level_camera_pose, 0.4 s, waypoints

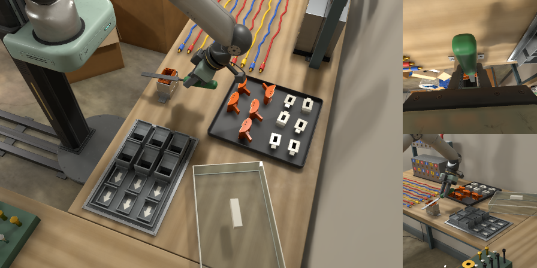R -22 723 704, -53 83 19, -34 0 -94, 26. Base. Camera 814, 1 82 57, 100 -2 0
R495681426447583519466500406026 B500500500

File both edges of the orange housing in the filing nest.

R494680428450584518465500406020
